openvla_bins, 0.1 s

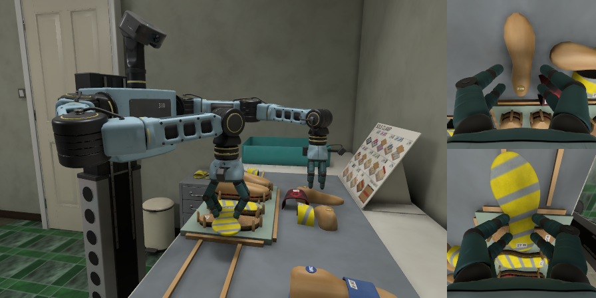R 9 153 693, 1 98 18, -99 -2 17, 33, tips 18 -26 131, 19 24 131, -19 23 131, -19 -24 131. L 324 115 972, 0 99 17, -25 17 -95, 56, tips 19 37 131, 19 -36 131, -19 -36 131, -19 36 131. Base. Camera 366, 0 -99 -17

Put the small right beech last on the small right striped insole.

127 125 133 128 93 122 42 128 128 128 128 128 128 128 128 128 128 128 128 128 128 128 128 128 128 130 128 128 128 128 128 128 128 128 128 128 128 128 128 128 128
